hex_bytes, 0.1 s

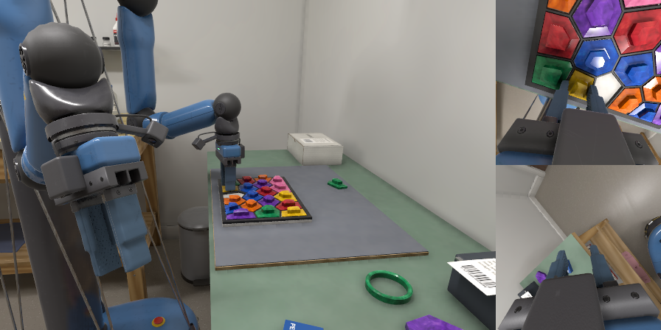R -134 200 288, 29 90 -32, -83 41 38, 39. L -54 337 856, 0 100 1, 33 1 -94, 33. Base. Camera 377, 0 31 95, 100 -1 0

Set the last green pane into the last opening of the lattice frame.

8008008008008008009598018007CF800800800995800800800
